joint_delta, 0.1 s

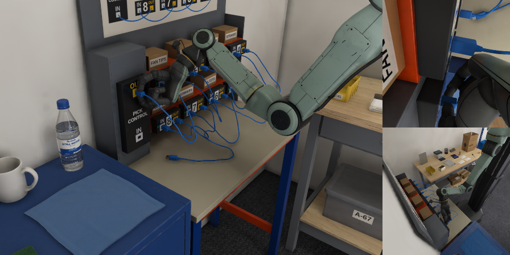R joints -4 23 97 48 -97 132, 664 242 269, 33 94 -5, -13 -1 -99, 0, tips 19 42 128, 25 69 132, 8 53 78, -14 51 69. Torso joints 735. Base. Camera -177 830 714, 63 -61 -48, -69 -72 2

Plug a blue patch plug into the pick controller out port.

R504500505502496499511t503491502i498511499m500501509r500500508 B500500500
